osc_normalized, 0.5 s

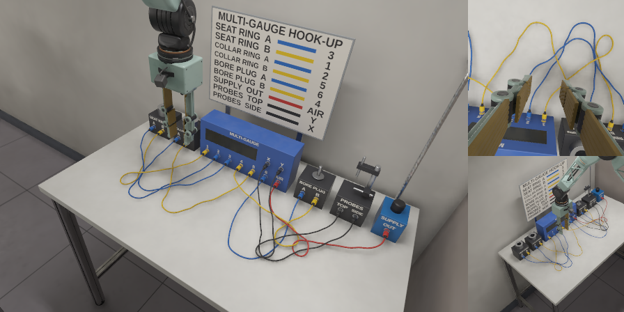R 798 127 218, 3 0 -100, 0 100 0, 50. Base. Camera 193 -384 754, 70 37 -62, 52 -85 8

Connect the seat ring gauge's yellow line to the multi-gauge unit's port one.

[-0.249, -0.025, 0.208, 0.000, 0.000, 0.000, 0.43, 0.000, 0.000, 0.000]
